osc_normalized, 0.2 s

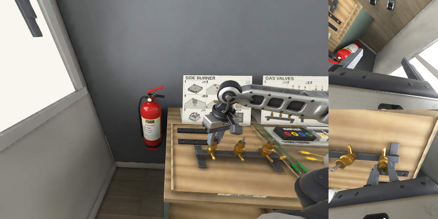R 312 -373 114, 0 0 -100, 24 97 0, 24. L 455 101 476, 0 0 -100, 0 100 0, 110. Base. Head -29 32. Camera 119 -43 463, 75 -41 -52, -48 -88 0

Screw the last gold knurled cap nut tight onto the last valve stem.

[0.000, 0.000, -0.025, 0.000, 0.000, 0.000, 0.65, 0.000, 0.000, 0.000, 0.000, 0.000, 0.000, -1.00, 0.000, 0.000, 0.000, 0.000, 0.000]
